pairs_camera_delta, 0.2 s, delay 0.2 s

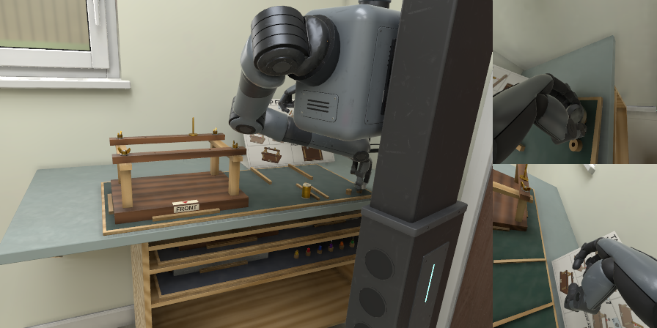R 178 -193 1311, -4 96 29, -94 -13 30, 14, tips 17 26 108, 26 68 109, 6 44 75, -13 40 66. L 387 69 1169, -5 96 29, -51 23 -83, 33, tips 16 -23 123, 26 -71 124, 6 -72 125, -13 -40 60. Base. Camera 432, 4 -96 -29

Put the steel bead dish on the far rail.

R: position x=+0 y=+0 z=+0 thumb thumb_x=-1 thumb_y=+0 thumb_z=+0 index index_x=+0 index_y=+1 index_z=+0 middle middle_x=+0 middle_y=+0 middle_z=+0 ring ring_x=+0 ring_y=+0 ring_z=-1 | L: position x=+1 y=-11 z=-3 grip=-14 thumb thumb_x=+1 thumb_y=-11 thumb_z=-2 index index_x=+0 index_y=+4 index_z=-1 middle middle_x=+0 middle_y=+5 middle_z=-2 ring ring_x=+0 ring_y=-1 ring_z=-3 | base forward=+0 left=+0 turn_left=+0.0
